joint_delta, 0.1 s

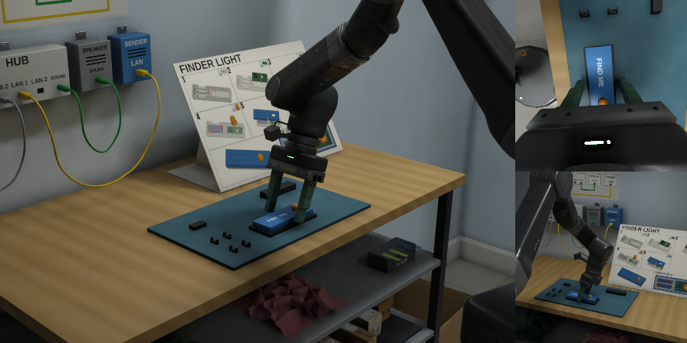R joints -15 56 70 25 57 -106, 607 165 32, -10 34 -94, 96 29 0, 66. Torso joints 452. Camera -533 878 602, 82 -47 -34, -50 -87 0

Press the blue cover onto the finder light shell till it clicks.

R500492500498506504500
